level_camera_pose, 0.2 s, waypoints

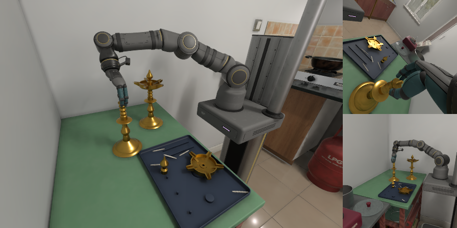R -175 243 533, 0 100 0, 51 0 -86, 31, tips 13 18 105, 18 62 105, 3 62 105. Base. Camera 467, 2 48 88, 100 -4 0
R456561383500600500551500414031t500500500i500500500m500500500 B500500500

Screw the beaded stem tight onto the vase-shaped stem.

R456561383500600500551500414029t500503500i500498500m500498500
